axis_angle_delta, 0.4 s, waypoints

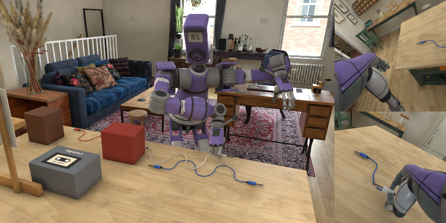R 518 14 31, 9 15 -98, 87 -49 0, 0, tips 18 36 105, 18 57 108, 6 44 67, -10 40 59. L 400 347 242, 0 0 -100, -100 0 0, 96, tips 15 12 123, 21 -106 124, 4 -106 125, -13 -107 122. Base. Camera 1551 -390 646, -93 13 -34, 14 99 0

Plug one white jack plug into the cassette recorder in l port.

right position: 0.3 0.2 1.0; rotation: 0.81 -0.16 -0.56 0.9; gripper: 0.0; thumb: 0.3 1.9 -1.3; index: 0.5 -2.0 -1.4; middle: 0.0 0.0 -0.4; ring: 0.0 0.1 -0.2
left position: 0.0 0.0 0.0
base: 0.0 0.0 0.0
